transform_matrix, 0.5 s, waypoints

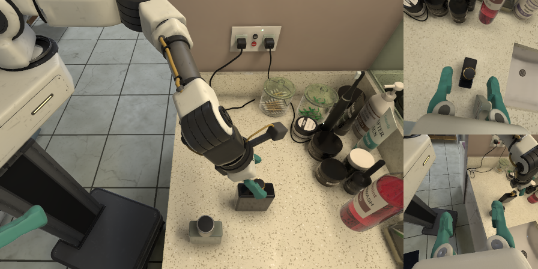R 345 -122 1249, -2 82 -57, 91 25 34, 72. L 617 124 1081, 51 18 -84, 33 -94 0, 63. Camera 594 -120 1529, -22 55 -81, 94 34 -2
right matrix: -0.421 0.907 -0.017 0.345 0.507 0.251 0.824 -0.122 0.752 0.338 -0.566 1.249; gripper: 0.072
left matrix: 0.798 0.329 0.505 0.617 0.278 -0.944 0.177 0.124 0.535 0.000 -0.845 1.081; gripper: 0.063

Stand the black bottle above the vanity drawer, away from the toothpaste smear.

right matrix: -0.421 0.907 -0.017 0.345 0.508 0.251 0.824 -0.122 0.752 0.339 -0.566 1.248
left matrix: 0.798 0.329 0.505 0.621 0.278 -0.944 0.177 0.123 0.535 0.000 -0.845 1.018
